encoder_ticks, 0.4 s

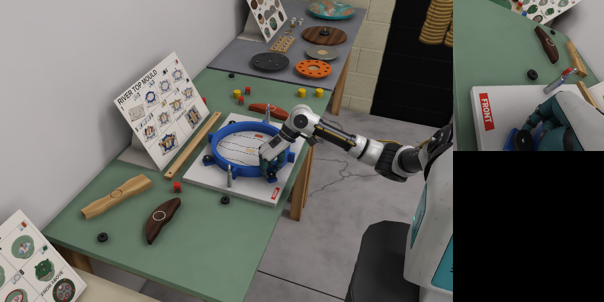R joints 17 42 94 68 -80 -41, 481 -383 48, 0 1 -100, 70 72 1, 11, tips 8 29 124, 18 65 126, 7 45 70, -10 42 61, -21 41 56. Torso joints 371. Base. Camera 203 648 970, 31 -72 -61, -92 -39 -1
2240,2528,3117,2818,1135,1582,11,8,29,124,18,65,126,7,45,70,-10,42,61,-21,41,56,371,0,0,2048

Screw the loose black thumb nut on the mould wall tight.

2238,2529,3120,2817,1135,1586,19,15,23,124,16,70,126,7,45,69,-10,42,61,-21,41,56,371,0,0,2048
